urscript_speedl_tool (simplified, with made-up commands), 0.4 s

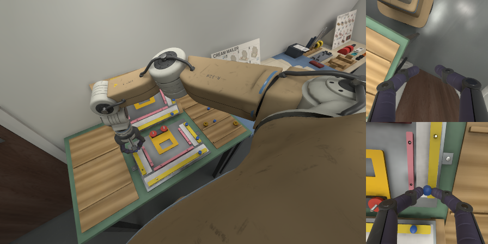R -211 576 295, 1 100 0, -84 0 -54, 11, tips 0 -14 146, 0 14 146. L -407 485 -74, 0 100 0, -43 0 -90, 26, tips 0 21 146, 0 -21 147. Base. Head -43 52. Camera 634, 0 79 61, 100 0 0

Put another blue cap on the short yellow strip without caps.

right: speedl(in_tool([-0.021, 0.024, 0.002, 0.00, 0.00, 0.00]), a=5)
right: rq_move(255)
right: set_thumb([0.000, 0.000, 0.000])
right: set_index([0.000, 0.000, 0.000])
left: speedl(in_tool([0.000, 0.000, 0.000, 0.00, 0.00, 0.00]), a=5)
left: rq_move(203)
left: set_thumb([0.000, 0.000, 0.000])
left: set_index([0.000, 0.000, 0.000])
set_base([0.000, 0.000, 0.000])
set_head([0.00, 0.00])
